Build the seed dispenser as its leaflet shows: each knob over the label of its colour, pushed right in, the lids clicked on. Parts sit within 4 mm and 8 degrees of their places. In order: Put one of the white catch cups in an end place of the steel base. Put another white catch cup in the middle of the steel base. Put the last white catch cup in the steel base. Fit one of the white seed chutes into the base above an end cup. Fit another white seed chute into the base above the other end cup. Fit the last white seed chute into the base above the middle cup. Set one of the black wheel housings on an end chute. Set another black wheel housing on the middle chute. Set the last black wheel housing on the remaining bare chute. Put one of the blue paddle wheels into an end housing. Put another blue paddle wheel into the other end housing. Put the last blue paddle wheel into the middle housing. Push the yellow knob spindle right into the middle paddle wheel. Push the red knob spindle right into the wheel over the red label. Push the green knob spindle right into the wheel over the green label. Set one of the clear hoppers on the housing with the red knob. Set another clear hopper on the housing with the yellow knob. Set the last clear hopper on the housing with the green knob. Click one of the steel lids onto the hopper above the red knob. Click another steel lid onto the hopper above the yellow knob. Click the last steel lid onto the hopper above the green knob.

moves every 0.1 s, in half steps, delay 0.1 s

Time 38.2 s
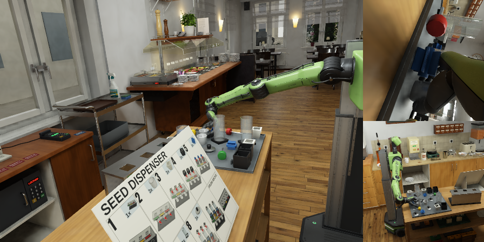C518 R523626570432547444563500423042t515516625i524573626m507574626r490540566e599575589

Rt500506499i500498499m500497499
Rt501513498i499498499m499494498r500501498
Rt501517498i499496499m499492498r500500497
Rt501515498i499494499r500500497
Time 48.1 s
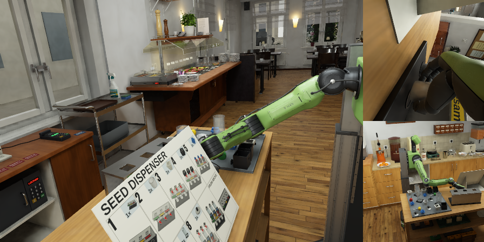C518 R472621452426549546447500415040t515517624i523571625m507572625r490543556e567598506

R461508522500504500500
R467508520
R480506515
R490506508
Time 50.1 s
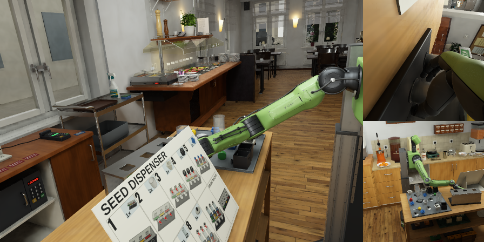C518 R463624457427549548445500417061t515508624i524584625m507585625r490540564e566597502

R523484484
R540472474
R553464467
R558460465
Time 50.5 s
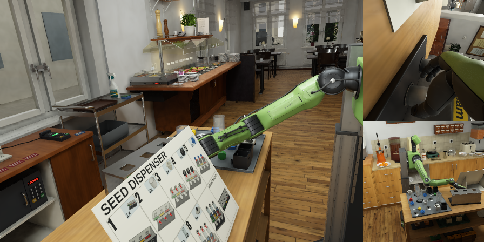C518 R469620453427549548445500416061t515508624i524584625m507585625r490540565e567597504

R554456470500502500500
R543454489502504501500
R531450510503508503500
R522438539506514507500
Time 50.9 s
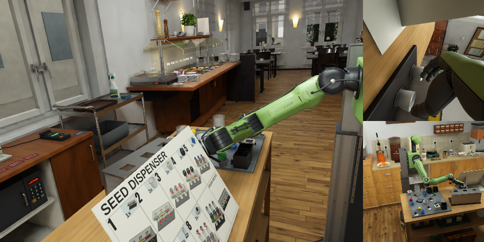C518 R479611449427548549444500417061t515508624i524585625m507585625r490540565e567596506

R516426560508520510500
R512418574511526514500
R508416578513530515500
R504428572508532512500
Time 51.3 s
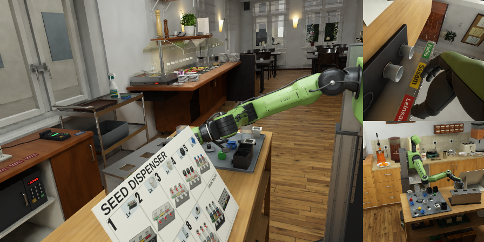C518 R483595462432538563432499427061t515508624i524585625m507585625r490540565e563585514

R502444567500536509500
R499462565490542502500
R496476566485548495500
R496488566479552488500
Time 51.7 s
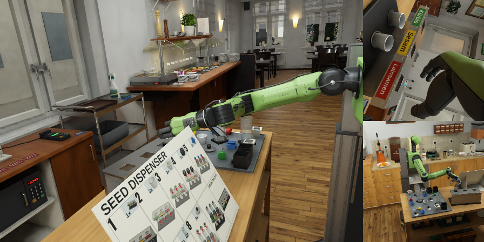C518 R484584478454540580412495452061t515508624i524585625m507585625r490540565e560577515

R496492566475554487500
R497494565473554483500
R496492566471554482500
R496490566470552480500
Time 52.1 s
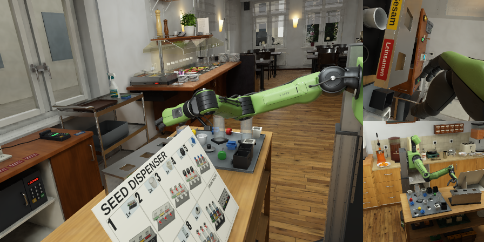C518 R484584490487557582401499485061t515508624i524585625m507585625r490540565e559578509

R497490569469548477500
R497490573468544474500
R497488578463540474500
R500486581457534474500
